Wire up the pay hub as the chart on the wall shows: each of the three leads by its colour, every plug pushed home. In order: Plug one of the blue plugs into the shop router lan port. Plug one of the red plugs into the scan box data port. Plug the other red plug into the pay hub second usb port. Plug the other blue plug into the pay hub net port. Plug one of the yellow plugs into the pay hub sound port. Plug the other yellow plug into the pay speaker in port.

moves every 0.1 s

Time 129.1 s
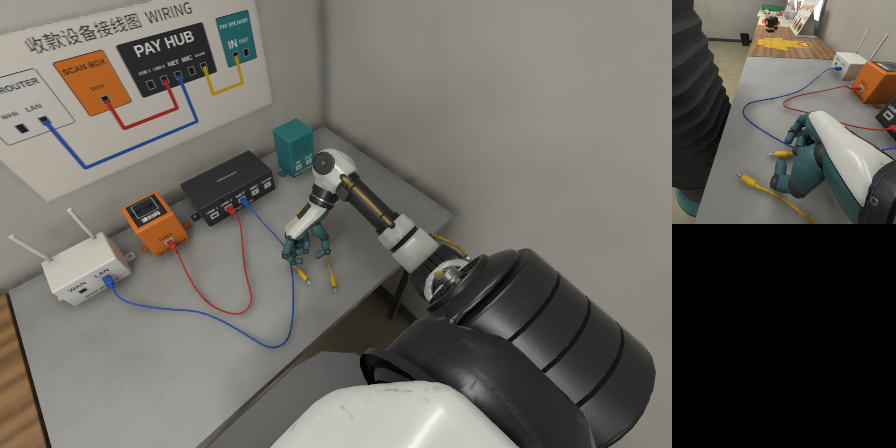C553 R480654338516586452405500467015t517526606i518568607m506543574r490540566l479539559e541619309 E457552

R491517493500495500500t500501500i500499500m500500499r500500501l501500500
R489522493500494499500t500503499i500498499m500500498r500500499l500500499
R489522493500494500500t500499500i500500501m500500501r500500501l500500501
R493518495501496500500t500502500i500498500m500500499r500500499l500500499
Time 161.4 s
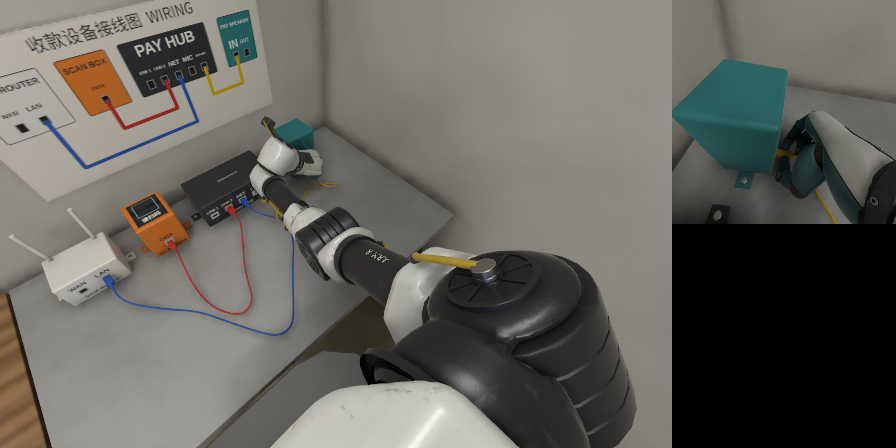C553 R470660423475589538587504549003t514533607i519556609m507545563r490543556l478542551e492605319 E457552

Rt501490501i498512499m500499505r500498504l500500503
R501496497t502496499i499510498m500498507r500499504l501498505
R503492496t503500499i500505498m500498508r500498507l501497504
R505489493500498499500t502503499i500500499m499500506l501498504
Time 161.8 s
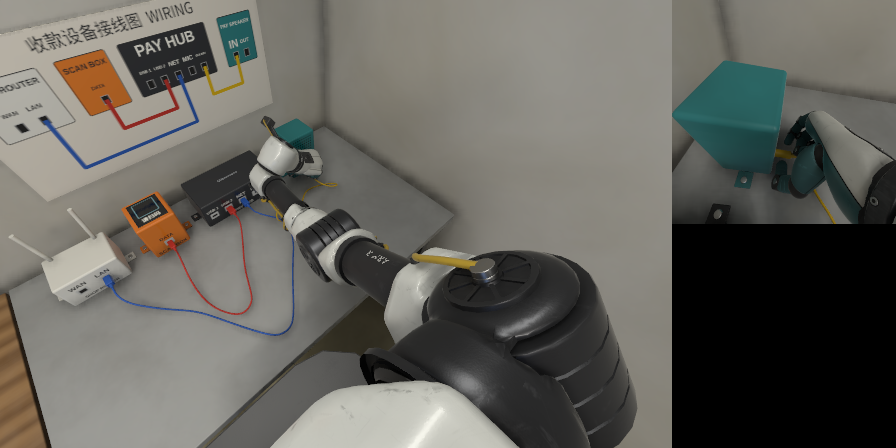C553 R471659422475589538587504549014t516526607i517567608m507543570r490541561l479540555e493606318 E457552

R506486492500496499500m499500504r500499505l500500503
R507483491501491498500r500500502
R508480490501486498500t500501500r500500502l500500502
R507483491500486498500
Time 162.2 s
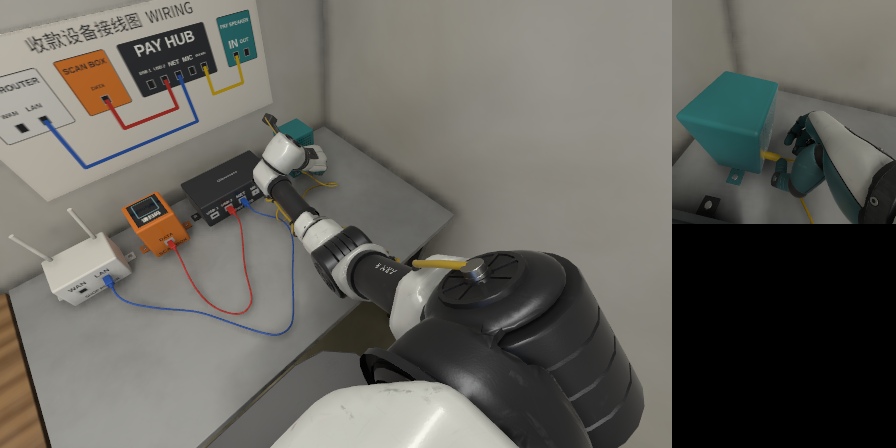C553 R473653419473590535581502559011t517528606i517566608m506543573r490540565l478540558e500614313 E457552

R505486493500490498500m500501501
R502492496500495499500
R501496498500497499500
R500497499
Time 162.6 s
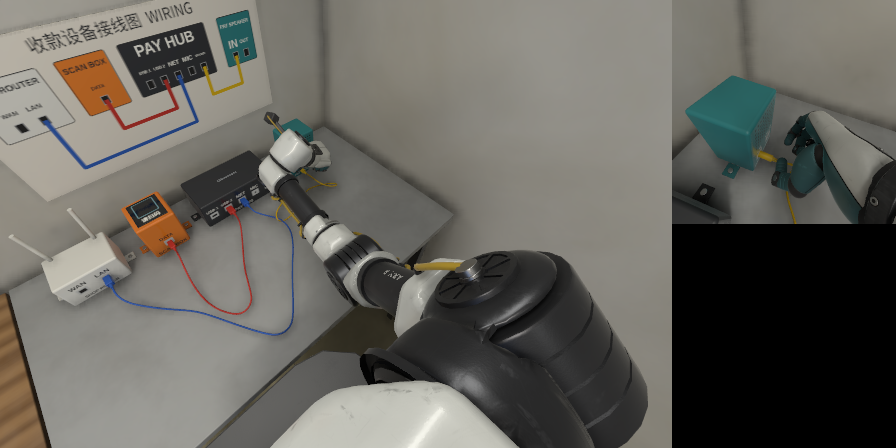C553 R474650417471590532575500567011t517529606i517566608m506544574r490540566l479539559e504616312 E457552

hold
hold
hold
R501494496t499489501i498512500
R503489492t498485504i498515503
